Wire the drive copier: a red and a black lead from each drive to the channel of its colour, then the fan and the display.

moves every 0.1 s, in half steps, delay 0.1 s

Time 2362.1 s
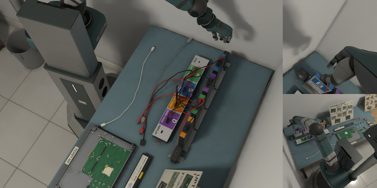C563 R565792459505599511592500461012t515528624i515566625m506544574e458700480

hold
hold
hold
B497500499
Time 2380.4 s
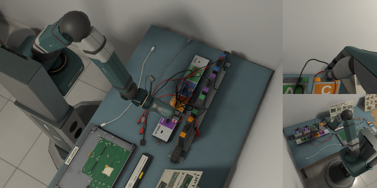C563 R518805377569572503548458423000t515540625i517550625m506544565e432701412

hold
hold
R490486500499500508500t502511497i502491497m500500499
R480472503500498516500
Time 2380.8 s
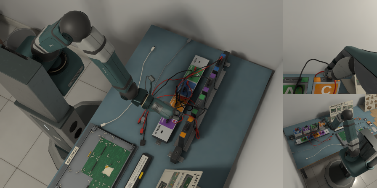C563 R517804377568573504549459423000t514539625i517549625m506544564e431700413

R467456506499498521500i502490496m500501499
R459450507498496527500t501512496
R458444508497494528500i501489496
R458444508497494528500t501513495i501488495
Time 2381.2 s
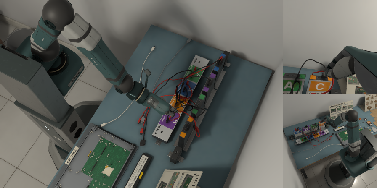C563 R509794378554584504557467425000t515540625i518550625m506545563e416689419

R465452508497494525500t501514495i502487495
R475466504498494520500
R487482500
hold
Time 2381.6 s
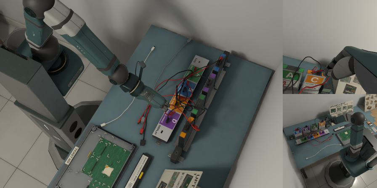C563 R502787379542591505564474428000t516540625i520549625m506545563e406685425

R500498500
hold
hold
hold
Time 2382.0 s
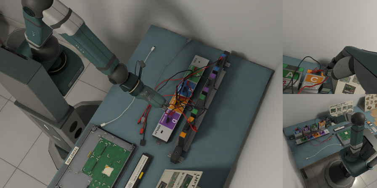C563 R502787379542591505564474428000t516540625i520549625m506545563e406685425

R500500500
R496500501500500503500
R485498504499498506500
R472494507499498508500
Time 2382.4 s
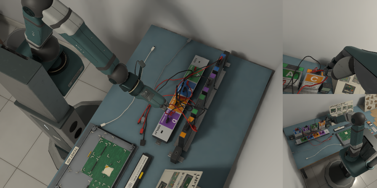C563 R501787379540591505565475428000t516540625i520549625m506545563e405684425

R459492510498496510500
R453492512497496512500
R449492513497494515500
R452492510497494515500
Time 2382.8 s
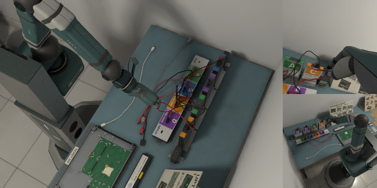C563 R491785382532595504569479431000t516540625i520549625m506545563e397682429

R459492510499496511500
R472494507499498508500
R487498503
R497500500i499489495
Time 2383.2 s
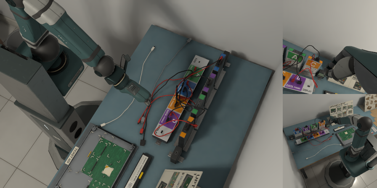C563 R485784383526597503572483432000t514541625i520548625m506545563e391681432

R500502500500500500500
R500500500t502502500i497503501m500499503
Rt503512496i499492497m500499504
Rm500499502
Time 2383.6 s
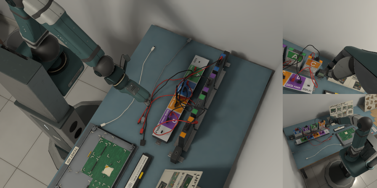C563 R485784383526597503572483432000t513541625i517551626m506544565e391681432

Rt502505499i500496499m500500499
Rt502503499i500499500m500500501
Rt502502499m500499503
Rt502503498i501499499m500499505
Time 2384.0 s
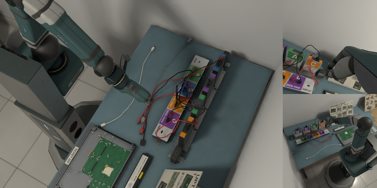C563 R485784383526597503572483432000t513541625i517552626m506544567e391681432

Rt502504498i501497499
Rt502505499i501496499m500500501
Rt502505499
Rm500500499
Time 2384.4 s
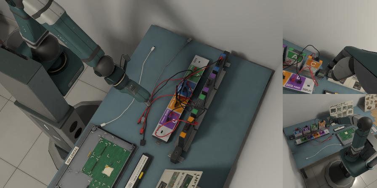C563 R485784383526597503572483432000t513541624i517552626m506543570e391681432

hold
R509506498499500498500t501501499i500500499
R522514495496498495500t501493500i499508501m500500502
R538522490494496492500t501486500i498516501m500500505
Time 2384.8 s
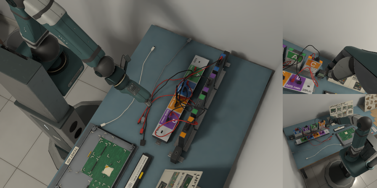C563 R487786383527596502572481433000t513539624i517551625m506543569e394681431

R551530487491496489500t502486500i498521502
R556534486492496486500i499513499
R558534487492496486500t501496500
R551530490491496489500t500499500
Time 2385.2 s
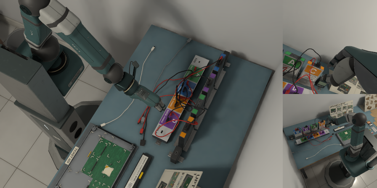C563 R499792380535593498572471437015t515526624i516568626m506543574e407685424

R539524492492496491500i499500500
R523516494
R509506498t500501500
R501500502499500498500
